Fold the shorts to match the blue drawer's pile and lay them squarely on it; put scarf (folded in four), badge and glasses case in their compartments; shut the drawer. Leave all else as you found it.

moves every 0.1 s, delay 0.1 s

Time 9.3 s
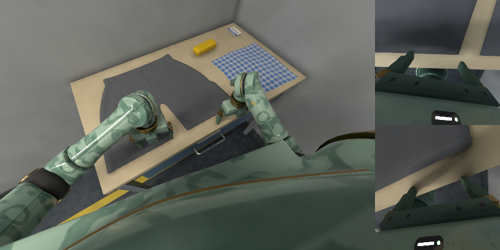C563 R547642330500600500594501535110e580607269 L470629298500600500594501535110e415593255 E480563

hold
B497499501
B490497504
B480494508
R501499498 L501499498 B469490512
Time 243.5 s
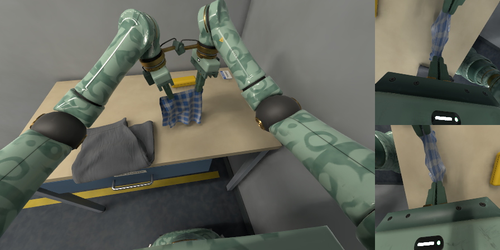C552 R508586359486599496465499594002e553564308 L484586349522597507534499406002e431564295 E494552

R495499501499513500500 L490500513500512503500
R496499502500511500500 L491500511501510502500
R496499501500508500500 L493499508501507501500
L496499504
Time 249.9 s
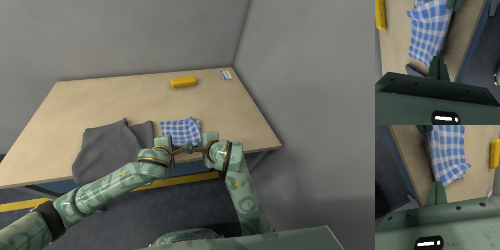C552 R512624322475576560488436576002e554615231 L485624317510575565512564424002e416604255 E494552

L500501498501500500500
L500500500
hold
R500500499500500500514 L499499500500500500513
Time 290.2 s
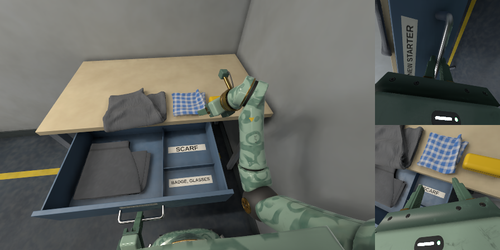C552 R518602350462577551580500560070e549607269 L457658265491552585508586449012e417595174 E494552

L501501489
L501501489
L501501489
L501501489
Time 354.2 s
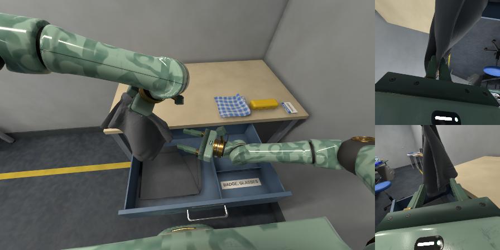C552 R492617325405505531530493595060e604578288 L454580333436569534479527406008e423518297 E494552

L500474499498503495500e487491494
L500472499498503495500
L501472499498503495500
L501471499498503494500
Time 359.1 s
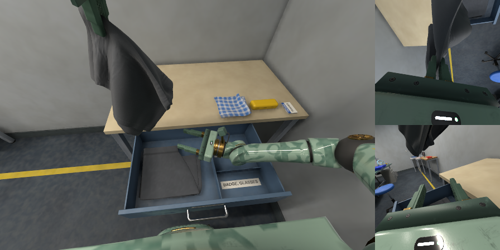C552 R492616325404498528528495596060e602577290 L456528332474591533464522409008e407496282 E494552

R500494498501496509497 L504494495500509500500
R501494498500496509500 L504494495500509500500
R500494498500497509500 L504494495500509500500
R500494499501497509500 L504494494500509500500
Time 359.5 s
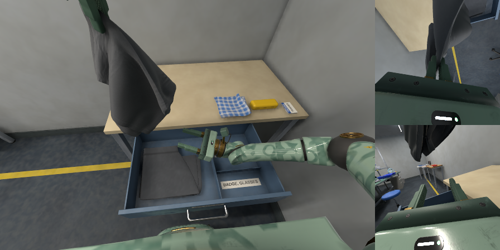C552 R492614324404485523523498597057e599579291 L457526331479591535452522415008e406497282 E494552

R500494499501497509500 L504494494500509500500
R501495498500496509500 L504494495500509500500
R501495498500496509500 L504494495500509500500
R500494498501497508500 L504494495500508500500
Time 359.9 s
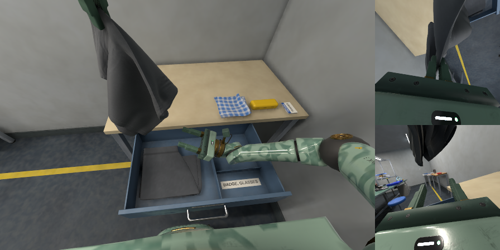C552 R493612324406472518518501598057e595581292 L459524329484591538442522422008e405498281 E494552

R501494499501497508500e490504503 L504494494500508500500
R501494498501497509500e489505504 L505494494501509500500
R501494498501497509497 L504494495501509500500
R501494499500497509500 L504494495500509500500
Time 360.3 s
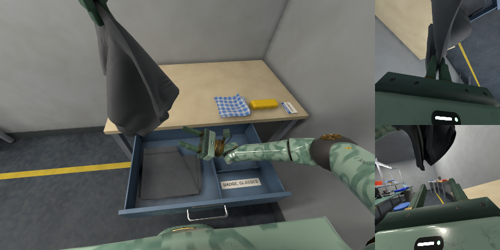C552 R493609323409460513513501599056e591583293 L461522327489591540432522430008e404499281 E494552

R501494499500496509500 L504493494500509500500
R501495498501496509500 L504494494500509500500
R501495498501497509500 L504494494500509500500
R501494498500497509500 L504494495500509500500e497498497
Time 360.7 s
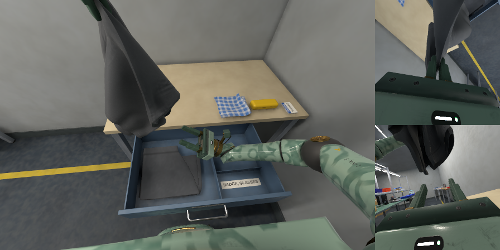C552 R493607323415448508508502600054e586586292 L463520325494591541423522440008e403500282 E494552

R501494499500497509500 L504494495500509500500e498496496
R501494498501497509500 L504494494500508500500
R502495498501497509500 L504494494500508500500
R502495499500496509500 L505493494501509500500
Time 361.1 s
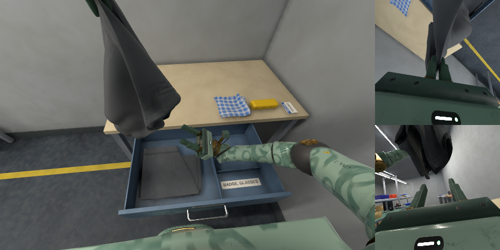C552 R494604322422438504503502600054e581589292 L464517323499591541416522450008e403499281 E494552

R501495498500496509497 L505494494501509500500
R501495498501497509500 L504494494500509500500
R502495498501497509500 L504495494500509500500
R502494499501497509500 L504494494500509500500
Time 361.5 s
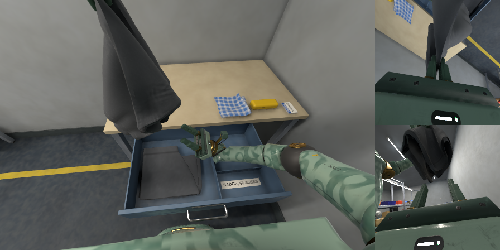C552 R495603322431428499497502600051e574592291 L466515321505591541410522461008e402500281 E494552

R502495499500497509500 L504494494500509500500
R502495498500496509500 L504493494500509500500
R502495498501496509500 L504494494500509500500
R502496499501497507500 L504495495500507500500
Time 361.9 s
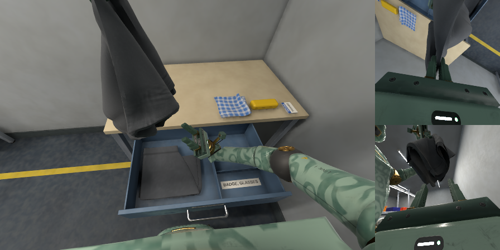C552 R496600322441419496491501600051e567595290 L468513318510591540406522473008e402500281 E494552

R501497499500498505500 L503496496500505500500
L502497497500503500500
hold
hold
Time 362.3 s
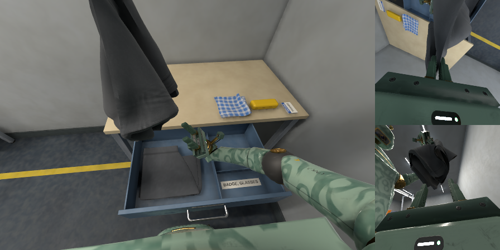C552 R496600321446416494489500599051e564596289 L469512317512591539405522479008e403501282 E494552

hold
hold
hold
hold
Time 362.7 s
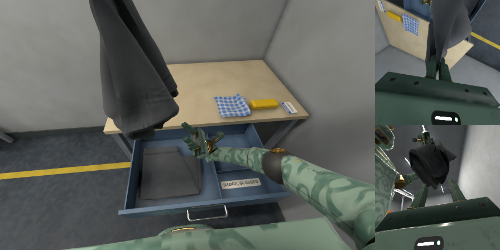C552 R496600321446416494489500599051e564596289 L469512317512591539405522479008e403501282 E494552

hold
hold
hold
hold
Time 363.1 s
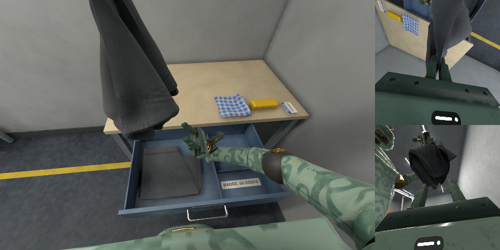C552 R496600321446416494489500599051e564596289 L469512317512591539405522479008e403501282 E494552

hold
hold
hold
hold
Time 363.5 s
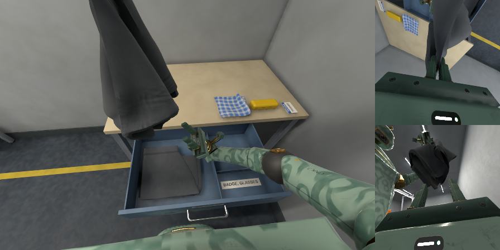C552 R496600322446416494489500599051e564596289 L469512317512591539405522479008e403501282 E494552

hold
hold
hold
hold
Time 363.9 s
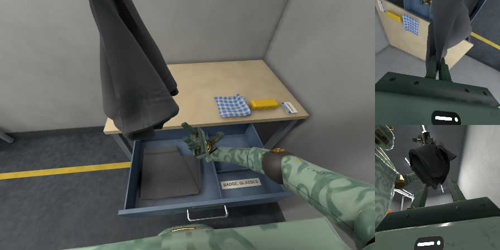C552 R496600322446416494489500599051e564596289 L469512317512591539405522479008e403501282 E494552

hold
hold
hold
hold
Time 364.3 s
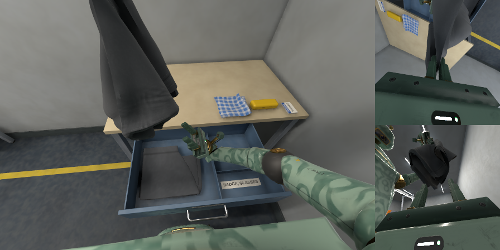C552 R496600321446416494489500599051e564596289 L469512317512591539405522479008e403501282 E494552

hold
hold
hold
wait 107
R497494502500500502500
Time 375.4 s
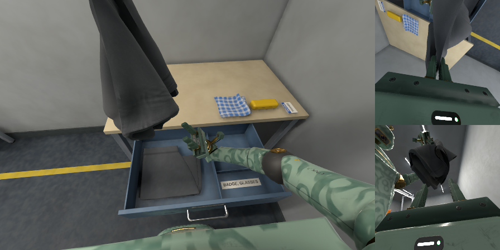C552 R496600321446416494489500599051e564596289 L469512317512591539405522479008e403501282 E494552

R494489504501501503500
R490484506501501504500
R488481507501501504500
R487479508501501505500
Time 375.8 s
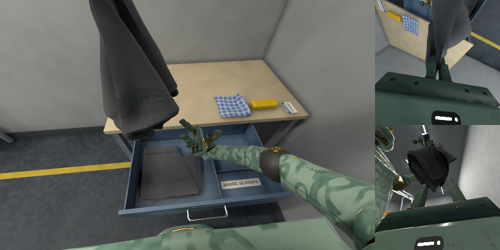C552 R493595324450414494490499599051e561594291 L469512317512591539405522479008e403501282 E494552

R488479509501501505500
R487478509501500505500
R487479508501500505500
R487479508500501505500e484490507
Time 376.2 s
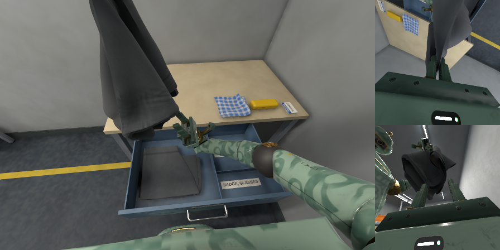C552 R487585327457410492491496599051e554592293 L469512317512591539405522479008e403501282 E494552

R488480508500501504500e485490506
R490482507501501504500e486493504
R492487505e489496502
R496493503e495498501 L500499500
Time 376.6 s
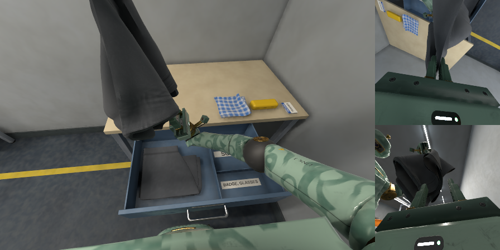C552 R482578331462408492492495600051e548588295 L469512317512591539405522479008e403501282 E494552

R499497501500500501500e498499501
hold
R500500499
hold
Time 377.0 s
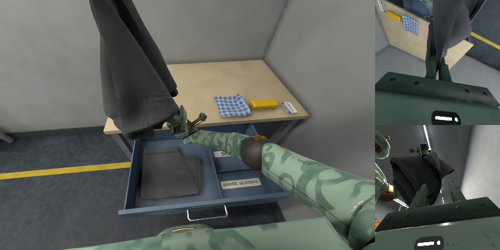C552 R482576331463407492493495600051e548588295 L469512317512591539405522479008e403501282 E494552

hold
hold
hold
hold
hold
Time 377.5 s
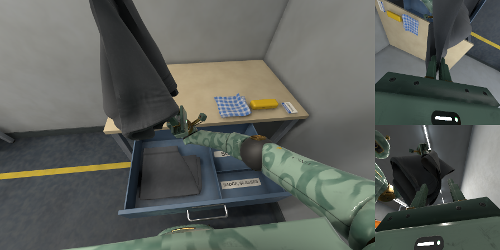C552 R482577331463407492493495600051e548588295 L469512317512591539405522479008e403501282 E494552

hold
hold
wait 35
R498496499
R495492498
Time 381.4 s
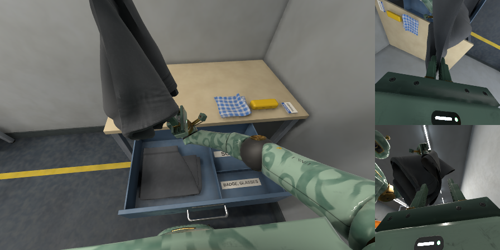C552 R481577331463407492493495600051e548588295 L469512317512591539405522479008e403501282 E494552

R493488497500500499500
R491485497
R491483497
R491483497
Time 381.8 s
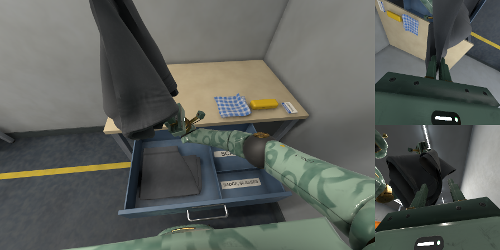C552 R478571330462408492493495600051e550586297 L469512317512591539405522479008e403501282 E494552

R492483497
R493483497
R494482497
R494483497
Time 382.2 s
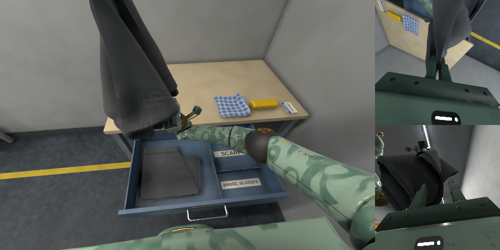C552 R475564329462408492493495600051e552584299 L469512317512591539405522479008e403501282 E494552

R495486498
R496489498
R498493498
hold
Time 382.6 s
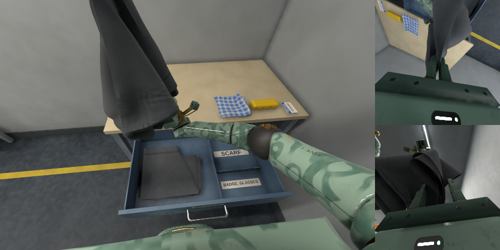C552 R473558328462408492492495600051e553582301 L469512317512591539405522479008e403501282 E494552

hold
hold
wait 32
R500499501500500500487
R499498502500500500474
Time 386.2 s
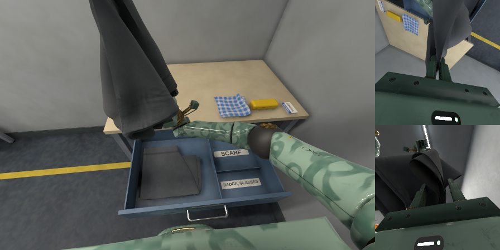C552 R473558329462408492492495600047e553582301 L469512317512591539405522479008e403501282 E494552

R499497502
R499497502500500500488
R500498502
R500498501
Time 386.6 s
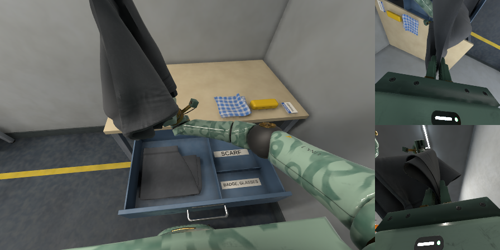C552 R472558330462408492492495600013e552581301 L469512317512591539405522479008e403501282 E494552

hold
R500499500
R500499500500500500494
R500499500500500500494
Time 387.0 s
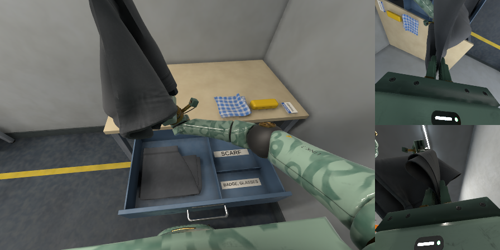C552 R472557330462408492492495600007e552581301 L469512317512591539405522479008e403501282 E494552

R500499499
hold
hold
hold
hold
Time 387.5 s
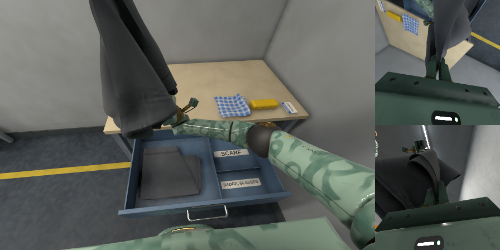C552 R472557330462408493492495600007e552581301 L469512317512591539405522479008e403501282 E494552

hold
hold
hold
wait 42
R500498503500502498500e504494503 L496498502500500499500
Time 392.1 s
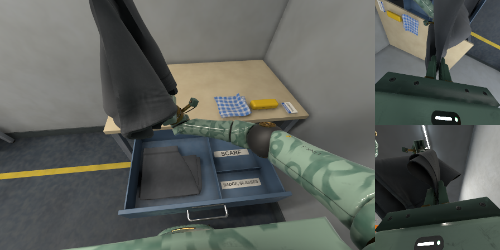C552 R472557330462408493492495600007e552581301 L469512317512591539405522479008e403501282 E494552

R499496506500504495500 L492498505501500498500
R498494510500505493500 L487497509501500497500
R497493512499506491500 L484497511500500497500
R497492513499507490500 L483496513500500497500
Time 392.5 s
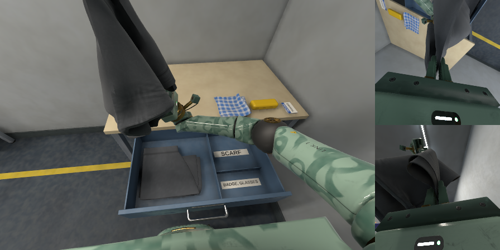C552 R471555334453412496499496600007e557578304 L464512321516590540406526479008e399504281 E494552

R498493512500507490500 L484496512501500496500
R498492513500507490500 L483497513501500496500
R498492513499507490500 L483497513501500496500
R498492512498507490500 L483498513500500496500
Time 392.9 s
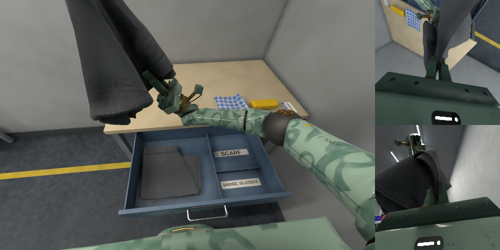C552 R470552340440420502509496600007e564573307 L457511327521589540407531480008e396509281 E494552

R498492512498507490500 L484498513500500496500
R499492512498507490500 L484498514501500496500
R499493511498507490500 L484499514501500497500
R499493511498506490500 L484500514501500496500
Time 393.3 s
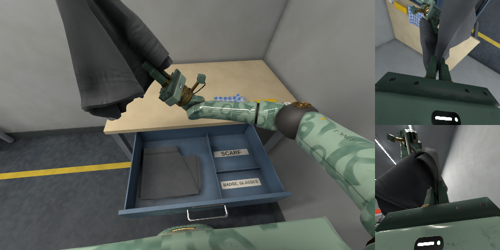C552 R469549345430430511519497598007e571568308 L450510333526588541409536480008e393513281 E494552

R498492510498506490500e513484504 L485501514501500496500
R499492510498506490500 L485500514501500496500
R499493509497506490500 L485501514500500496500
R499493509497505490500 L486503514500500495500
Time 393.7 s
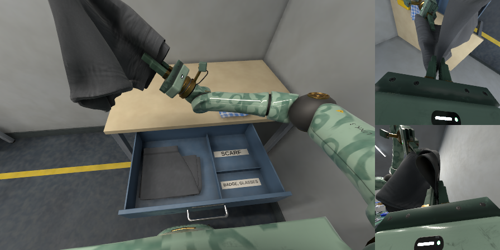C552 R469547350422441520527497596007e576562309 L443511340531586541411542480008e392518282 E494552

R500492509497505490500 L486503515501500495500
R500493508496505490500 L486504515501500495500
R500493507496504489500 L486505514501500495500
R501494505496504489500 L487507513501500495500
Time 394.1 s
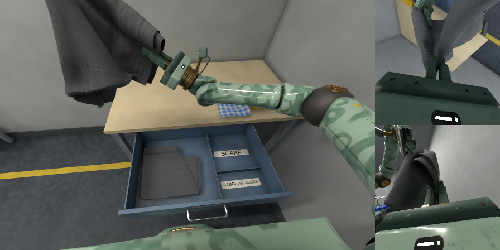C552 R468544354415455528533497595007e581557310 L437513346538583542415549481008e392523283 E494552

R501493505496504490500 L487508512501500494500
R501494504496503489500 L488510511501500494500
R502493503495502489500e508483501 L489511510501499493500
R502494502495502489500e508480501 L492513507501500493500
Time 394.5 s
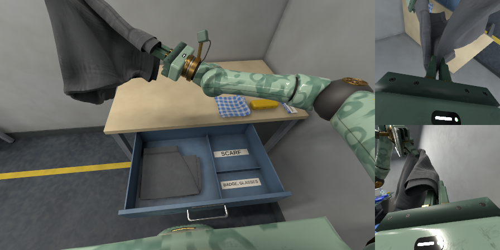C552 R469542356411471534536497593007e585551310 L432518351545578543420556481008e391530284 E494552

R503495501495502489500 L493515504501500492500
R502495499495501489500 L495516500501500492500
R503494498495500489500 L497516497501500492500
R504495497495499489500 L500516494501500493500
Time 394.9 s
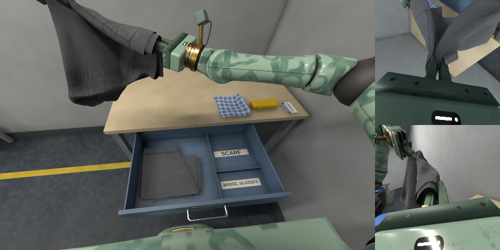C552 R470540356408489537538498593007e588538310 L430525352554572544427565482008e388539282 E494552

R504496496495499489500 L502517492501500493500e494527492
R504496495495499489500 L503517490501500494500
R505495494496499489500 L504517488501500494500
R506496492496498489500 L506515486500500494500
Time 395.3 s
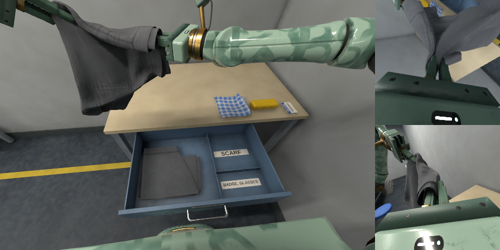C552 R472538354407506536536498593007e589522308 L431533348560566545433572483008e385550277 E494552

R506497491496497489500 L507514486500500495500
R506497491496496490500 L507514486500500495500
R506498491496496489500 L508514485500500495500
R506498490496496489500 L509513485500501496500
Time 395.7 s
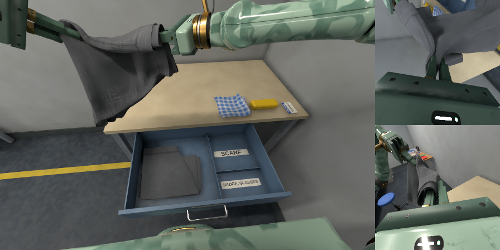C552 R474538351407523530530498595007e590512304 L434539342564562545439577483008e382559272 E494552

R506497488496495490500 L509512484501501496500
R507498487497495490500 L509512484501500496500
R507498487497495490500 L510511484500500496500
R507499486497494489500e502496497 L511511484500501496500
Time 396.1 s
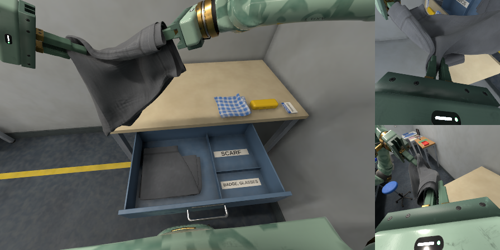C552 R477537346410538522523499597007e591507302 L438545336568557546443581484008e381566266 E494552

R507498486497494490500e502500499 L510511484500501496500
R507500486498494490500e502502500 L511511484500500496500
R507499485499493490500 L511510484500500496500
R508500485499493490500 L511511483500500496500
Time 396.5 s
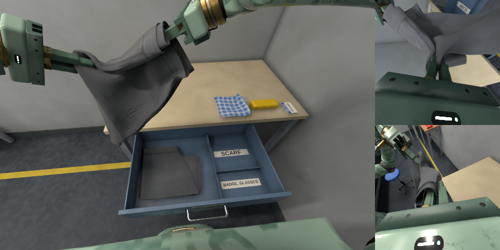C552 R480537340416552512514499599007e592507302 L443550329571553546448584484008e380573260 E494552

R508499485498494490500e499498500 L511510484500500496500e504517488
R507500485498494490500 L512509484501501497500
R507500484499493490500e496498501 L513509484501501497500
R507499484500493490500e497499501 L513510484500500496500
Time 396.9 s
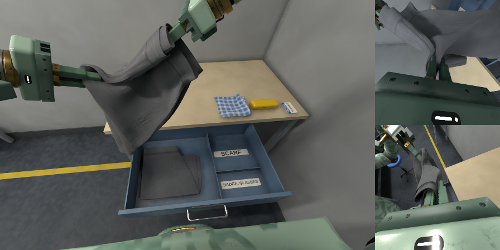C552 R484537334424564504504499600007e592506301 L448554322574549546452586485008e382580255 E494552

R508500484500493490500 L512510484500500496500
R508500484499493490500 L513509484500500497500
R507499484499493491500 L513508485500500497500
R506499487500494492500e497499501 L511507488500501497500
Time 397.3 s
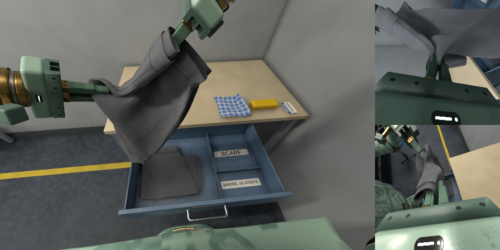C552 R487537327433575496494500600007e590504301 L453558316576546547456589485008e384586249 E494552

R505499490500495494500e498502502 L508505490500501498500
R503500495500497497500e498501501 L504502495
Re500500500 L502501498500500499500
hold
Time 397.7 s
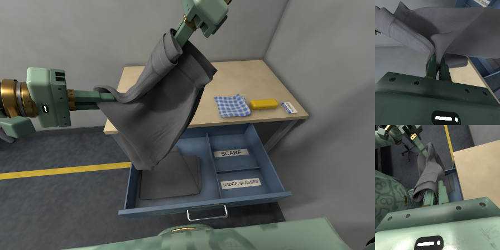C552 R488537325438578493489500599007e589504302 L455560314577544546458589485008e386588247 E494552

L500499499
hold
hold
hold
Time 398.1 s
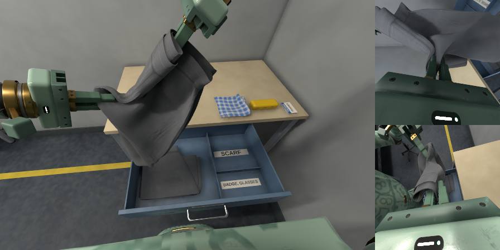C552 R488537325438578493489500599007e589504302 L455560314577544546458590485008e386589247 E494552

hold
hold
hold
hold
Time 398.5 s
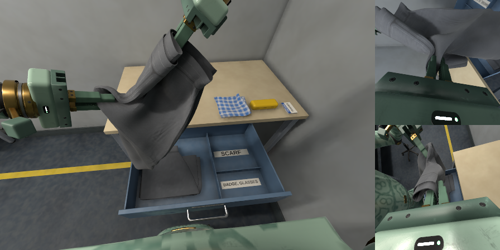C552 R488537325438578493489500599007e589504302 L455560314577544546458590485008e386589247 E494552

hold
hold
hold
hold
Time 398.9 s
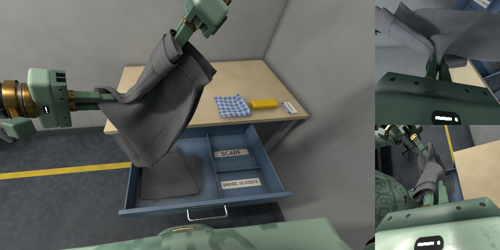C552 R488537325438578493489500599007e589504302 L455560314577544546458590485008e386589247 E494552

hold
hold
hold
hold
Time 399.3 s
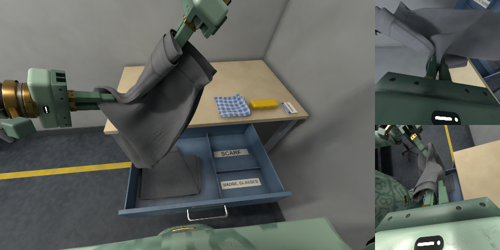C552 R488537325438578493489500599007e589504302 L455560314577544546458590485008e386589247 E494552

hold
hold
hold
hold
